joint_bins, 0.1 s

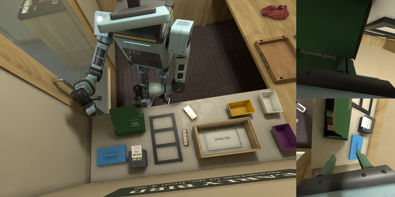R joints 59 14 -21 91 45 -104 74, 567 -146 247, 29 37 -88, 59 66 47, 62. L joints 35 10 -74 93 -60 -97 89, 455 80 111, 91 41 -6, -41 91 1, 2. Torso joints 506. Base. Camera 696 366 1182, -33 -24 -91, -31 94 -13

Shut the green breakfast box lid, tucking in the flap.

135 122 125 117 134 129 152 144 128 128 128 128 128 128 128 1 128 128 128 128
